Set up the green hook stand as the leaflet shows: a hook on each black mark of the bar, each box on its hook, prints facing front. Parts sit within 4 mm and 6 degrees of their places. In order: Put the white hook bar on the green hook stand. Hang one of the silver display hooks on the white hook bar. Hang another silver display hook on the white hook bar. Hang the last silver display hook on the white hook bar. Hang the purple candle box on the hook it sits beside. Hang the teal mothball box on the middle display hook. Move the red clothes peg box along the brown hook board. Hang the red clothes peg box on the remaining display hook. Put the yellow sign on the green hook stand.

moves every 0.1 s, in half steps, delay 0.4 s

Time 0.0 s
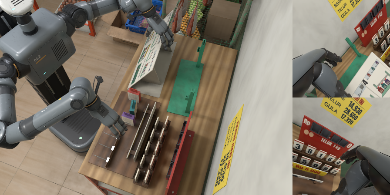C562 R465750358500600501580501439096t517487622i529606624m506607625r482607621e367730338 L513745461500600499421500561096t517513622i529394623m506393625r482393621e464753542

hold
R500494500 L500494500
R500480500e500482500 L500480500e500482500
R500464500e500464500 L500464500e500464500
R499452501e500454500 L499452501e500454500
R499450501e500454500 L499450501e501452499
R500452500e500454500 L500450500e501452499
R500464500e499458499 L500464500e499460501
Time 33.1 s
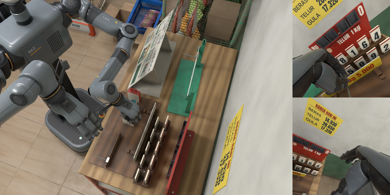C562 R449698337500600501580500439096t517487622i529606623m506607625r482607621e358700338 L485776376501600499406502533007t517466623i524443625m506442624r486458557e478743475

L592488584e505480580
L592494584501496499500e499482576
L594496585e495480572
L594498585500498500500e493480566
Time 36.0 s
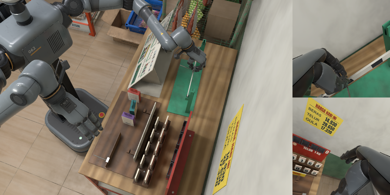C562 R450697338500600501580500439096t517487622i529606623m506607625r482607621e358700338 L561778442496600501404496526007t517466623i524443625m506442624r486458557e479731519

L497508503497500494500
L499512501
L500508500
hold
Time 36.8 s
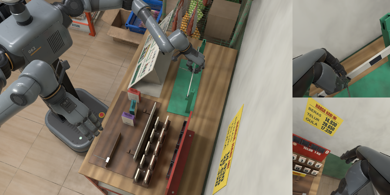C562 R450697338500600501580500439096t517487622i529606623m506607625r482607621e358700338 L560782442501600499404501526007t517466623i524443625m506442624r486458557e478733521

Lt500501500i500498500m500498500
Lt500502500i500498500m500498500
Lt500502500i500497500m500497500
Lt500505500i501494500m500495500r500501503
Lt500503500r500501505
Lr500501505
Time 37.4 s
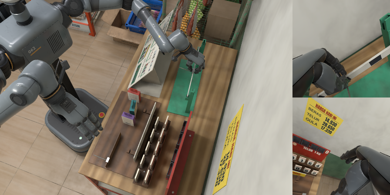C562 R449697338500600501580500439096t517487622i529606623m506607625r482607621e358700338 L560782442501600499404501526011t516468624i525441625m506441625r486458557e478733521

Lr500501506
Lr500501505
Lr500501504
hold
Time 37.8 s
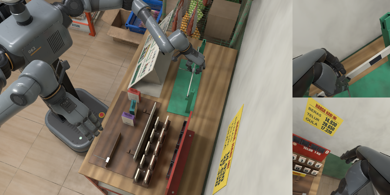C562 R450697338500600501580500439096t517487622i529606623m506607625r482607621e358700338 L560782442500600499404501526020t516472624i525436625m506436625r487459560e478733521

Lt501500500r500500501
hold
hold
L499480501
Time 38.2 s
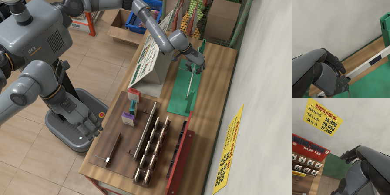C562 R450697338500600501580500439096t517487622i529606623m506607625r482607621e358700338 L560782442500600499404501526021t516472624i525435625m506435625r487460566e478733521

L496462498
L486464488
L473478473
L453490454497502500500
L437494436496502501500e502502493
L421496425497502503500
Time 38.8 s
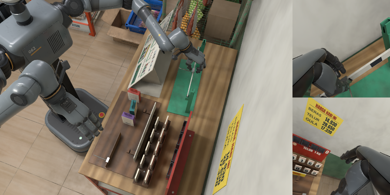C562 R450697338500600501580500439096t517487622i529606623m506607625r482607621e359700338 L559777442501600499404501526021t517472624i525435625m506435625r487460566e478731522

L413496417496502501500
L411498414496502501500
L414498414494502503500
L414500414494502503500
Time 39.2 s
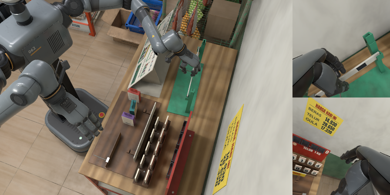C562 R450698338500600501580500439096t517487622i529606623m506607625r482607621e359700338 L548775431500600497404501527021t517472624i525435625m506435625r487460566e479732519

L411500414494502503500e508516447
L412500415494504503500
L412500415494504503500
L411504414494502503500
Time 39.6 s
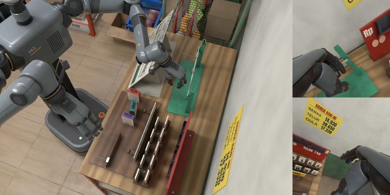C562 R449697338500600501580500439096t517487622i529606623m506607625r482607621e359700338 L531774415500600494404502528021t517472624i525435625m506435625r487460566e480736513

L412506415493502501500
L413508417493502501500e491518427
L412510415494504503500e487514423
L413514417494504503500e481516420
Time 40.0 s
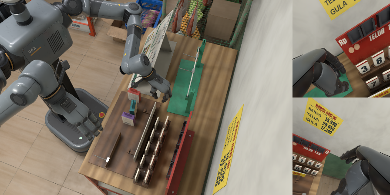C562 R450697338500600500580500439096t517487622i529606623m506607625r482607621e359700338 L509774394498599489405501531021t517472624i525435625m506435625r487460566e481742496

L413520417494502503500e476518420
L416524417493502501500e470516422
L415530418493502501500e464516425
L417542421494502503500e458518427
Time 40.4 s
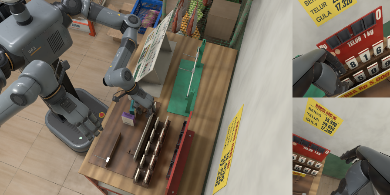C562 R450697338500600500580500439096t517487622i529606623m506607625r482607621e358700338 L492776378497599485405502532021t517472624i525435625m506435625r487460566e479745484

L421550425494502503500e455516433
L426560427494502503500
L431566433493502501500
L440562443
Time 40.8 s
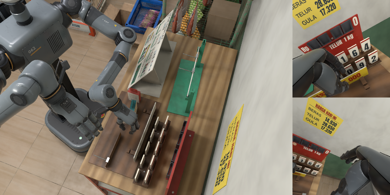C562 R450698338500600501580500439096t517487622i529606623m506607625r482607621e359700338 L471782357495598480406502534021t517472624i525435625m506435625r487460566e470749463

L454554455496502501500
L474544475
L490540492
L500524500
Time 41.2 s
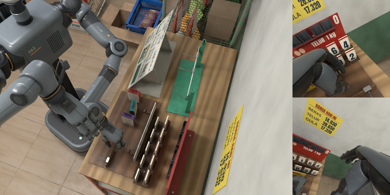C562 R450698337500600501580500439096t517487622i529606623m506607625r482607621e358700338 L455795342494597477407503536021t517472624i525435625m506435625r487460566e458753450

hold
hold
L501500501
hold
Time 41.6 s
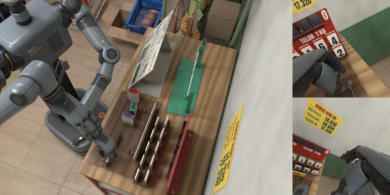C562 R449697337500600501580500439096t517487622i529606623m506607625r482607621e358700338 L450804337494597476407503536021t517472624i525435625m506435625r487460566e453756447

hold
L501516499
L502532496e492502494
L500538494
L500534494t500496500i500504500m500503500
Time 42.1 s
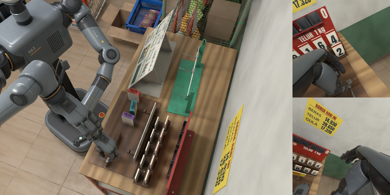C562 R449697338500600501580500439096t517487622i529606623m506607625r482607621e358700338 L450804337493597475407503536021t517472624i525435625m506435625r487460566e454756447

L497524497t500494500i499506500m500505500
L499512499i499507500m500505500
Lt500494500i499507500m500505500
L501502501t500500499i499507500m500505500
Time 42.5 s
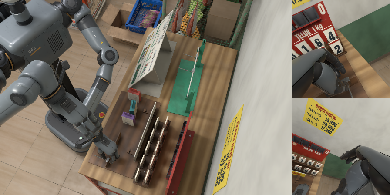C562 R450698338500600501580500439096t517487622i529606623m506607625r482607621e358700338 L451811336493597475407503536021t517472624i525435625m506435625r487460566e452756446

Li500502499m500505500
Lt500495498i500505498m500501499
Lt501487497i500506497m500502498r500500499
Lt501481495i499508497m500504497r500500497
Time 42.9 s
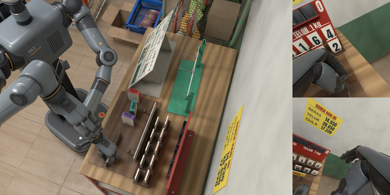C562 R449697338500600501580500439096t517487622i529606623m506607625r482607621e358700338 L451813335493597475407503536009t517467624i524442626m506441625r487460566e450758446

Lt502481494i499509497m500506497
Li499510497r500500497
Lt502483495m500507497r500500497
hold
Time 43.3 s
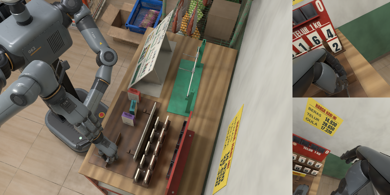C562 R449697338500600501580500439096t517487622i529606623m506607625r482607621e358700338 L451813336493597475407503536008t517466624i524443625m506442624r487460565e450758446

L501488499r500500497
L501466499
L508448506r500500497
L522438518
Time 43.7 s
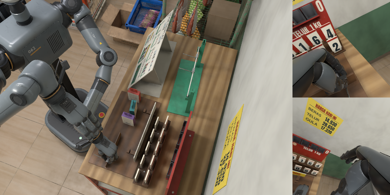C562 R449697338500600501580500439096t517487622i529606623m506607625r482607621e358700338 L451813336493597475407503536007t516466624i524443625m506442624r487460562e450758446

L537426531500498500500e547478528
L549412542r500499499e558472537
L559404550500498500500e557472542
L561404552e552472545
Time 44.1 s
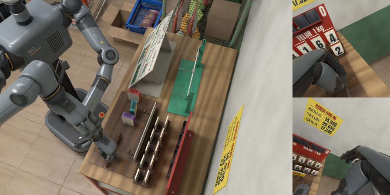C562 R449698337500600501580500439096t517487622i529606623m506607625r482607621e358700338 L452806336494597475407503536007t516466624i524443626m506443624r487460559e452756447

L565412557501498501500t503483494i499511496r500499499e547472549
L573424563e545476556
L583436571501498501500e544478566
L591448577501496501500e539482573
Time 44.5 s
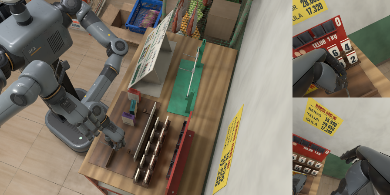C562 R450698338500600501580500439096t517487622i529606623m506607625r482607621e359700338 L463787346494597475406503534007t517466624i524443626m506443624r487459558e464751455

L594460580e533484578
L595472581501498501500e527486581
L595478581501498501500e520486579
L597486583501496501500e515486579
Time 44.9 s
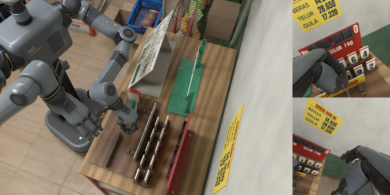C562 R449697337500600501580500439096t517487622i529606623m506607625r482607621e358700338 L479772360493597475405502532007t517466624i524443626m506443624r487458557e474746467

L598490584e510484577
L598496581500498500500e505486571
L599498583500496500500e501486567
L598500584e500484559
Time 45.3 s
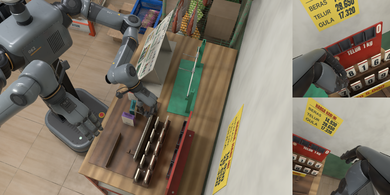C562 R450697338500600501580500439096t517487622i529606623m506607625r482607621e358700338 L503766379492597475405500530007t517466624i524443626m506443624r487458557e481742489

L597500583500498500500e497484554
L597502583500496500500e496484547
L594504580
L591504577
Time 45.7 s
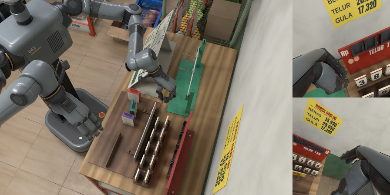C562 R450697338500600501580500439096t517487622i529606623m506607625r482607621e358700337 L522765395492597475404500528007t517466624i524443626m506443624r487458557e481740500

L573510563500498500500
L550516543
L526526522
L510536508
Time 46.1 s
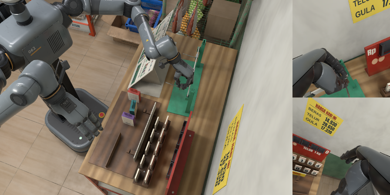C562 R450697338500600501580500439096t517487622i529606623m506607625r482607621e358700338 L543766412492597475404499527007t517466624i524443626m506443624r487458557e480737511

L500534500
L499518499
hold
hold
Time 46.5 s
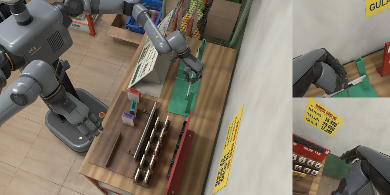C562 R450697338500600501580500439096t517487622i529606623m506607625r482607621e358700338 L553770420492597475403499526007t517466624i524443626m506443624r487458557e480737514

hold
L499500501499500499500
L497504503496502496500
L496506501496504496500
L496508501
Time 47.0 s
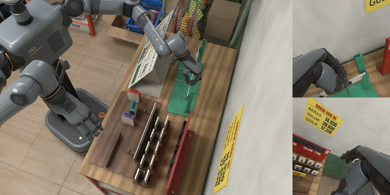C562 R450697338500600501580500439096t517487622i529606623m506607625r482607621e358700338 L553774420492597475403499526007t517466624i524443626m506443624r487458557e479739513

L500508500
L506508497
L507506496
L504508499
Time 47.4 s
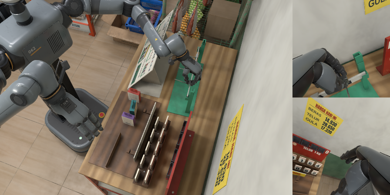C562 R450697338500600501580500439096t517487622i529606623m506607625r482607621e358700338 L552775420494596473404502528007t517466624i524443626m506443624r487458557e478739516

L501510501499500499500
L497510503499500496500
L496508501497500494500
L496510501497500494500
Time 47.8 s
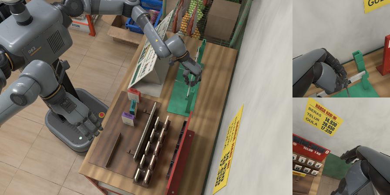C562 R450698338500600501580500439096t517487622i529606623m506607625r482607621e358700338 L553776420494596473404502528007t517466624i524443626m506443624r487458557e479740515

L496512501499500496500
L497510500e500498503
L497510500
L499504501
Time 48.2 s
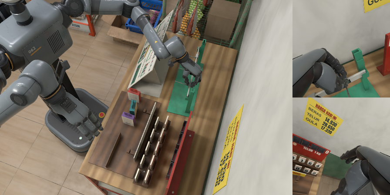C562 R450697338500600501580500439096t517487622i529606623m506607625r482607621e358700338 L553779420496596472404504528007t517466624i524443626m506443624r487458557e478741516

hold
hold
Lt501491498i499506498m500504499
Lt500499500i500501500m500501500
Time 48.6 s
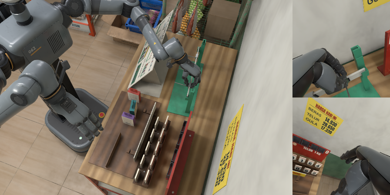C562 R450698338500600501580500439096t517487622i529606623m506607625r482607621e358700338 L553781420498596472404507528007t517466624i524443626m506442624r487458557e477742517

Lt500501500i500499500m500499500
Lt500501500i500499500m500498500
Lt500502499i500498499m500498499
Lt500503499i500498499m500498499
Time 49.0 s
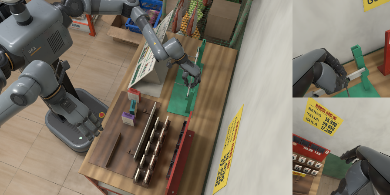C562 R450698338500600501580500439096t517487622i529606623m506607625r482607621e358700338 L553781420498596472404506528008t517466624i524442626m506442625r487458557e477742517

Lt500506499i501491499m500494499r500501503
Lt500503500i501493499m500495500r500501505
Li500496500m500497501r500500506
L500500500r500501506
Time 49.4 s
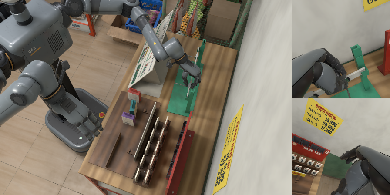C562 R450698338500600501580500439096t517487622i529606623m506607625r482607621e358700338 L553781420498596472404506528013t517468623i525440625m506439624r487458557e477742517

Li500501500r500501505
Li500501500
Lr500500502
hold
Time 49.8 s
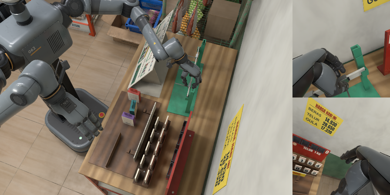C562 R450697338500600501580500439096t517487622i529606623m506607625r482607621e358700338 L553781420498596472404506528021t517472623i525434625m506435625r487459563e477742517

hold
L500478500
L500452500501506499500t500503500i500498500m500497500
L500430500503526497500t500508500i501492500m500492500
L499422499506546497500t500514500i501487500m500486500
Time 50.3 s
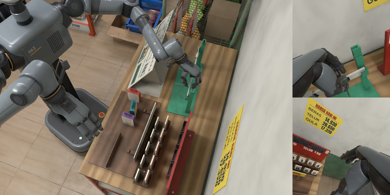C562 R450697338500600501580500439096t517487622i529606623m506607625r482607621e358700338 L553781420498596472404506528021t517472623i525435625m506435625r487460567e477742517

L485432492509552498500t500517500i502483500m500483500
L468448486510552496500t500518500i502482500m500482500
L450466478509556495500t500517500i502484500m500484500
L440476473507560493500
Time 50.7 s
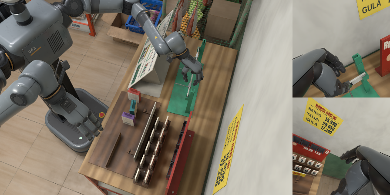C562 R450698338500600501580500439096t517487622i529606623m506607625r482607621e358700338 L553770420496596474409507540030t517476623i526430625m506430625r487460567e478738517

L435486473507562493500
L436492471507562493500
L438496473506560492500
L439496474505562490500
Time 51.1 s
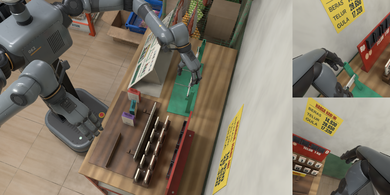C562 R450698338500600501580500439096t517487622i529606623m506607625r482607621e358700338 L544760417490598484432506574072t517497624i528409625m506409625r487460567e480731516

L439498474503562492500e505500476
L439500474502562490500e507498472
L440502476502560490500
L442502475500562492500
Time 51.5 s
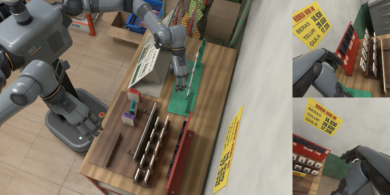C562 R450697338500600501580500439096t517487622i529606623m506607625r482607621e358700338 L531759412491599493472504596079t516501624i528406625m506406625r487460567e481731513

L443504476499562490500
L442506477498562489500
L442508477496562490500
L442510477496562493500
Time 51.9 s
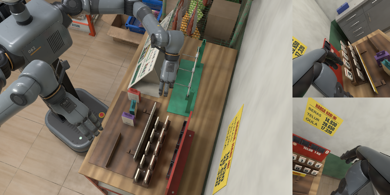C562 R450697338500600501580500439096t517487622i529606623m506607625r482607621e358700337 L516759406498600498525503597079t516501624i528406625m506406625r487460567e483731505

L442514477495560494500
L442518477493560493500
L443522479493562493500
L443528479492562494500e496508460
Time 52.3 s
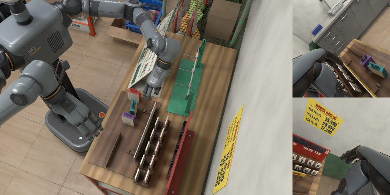C562 R450697338500600501580500439096t517487622i529606623m506607625r482607621e358700337 L504761401504600495566501575079t516501624i528406625m506406625r487460567e483734497

L446536479490560495500
L450542481492560497500
L453552481490562498500
L454558482490562498500
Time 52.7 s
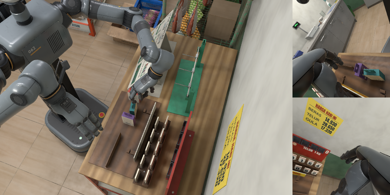C562 R450697338500600501580500439096t517487622i529606623m506607625r482607621e358700337 L493764397505599489591500542079t516501624i528406625m506406625r487460567e483736491

L458560484492558500500
L461560484492552500500
L474554489493536501500
L489544497497520500500
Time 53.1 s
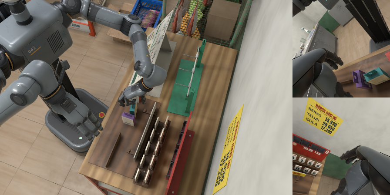C562 R450697338500600500580500439096t517487622i529606623m506607625r482607621e358700337 L482775392500598481600499497079t516501624i528406625m506406625r487460567e481739482

L499524501
hold
hold
hold
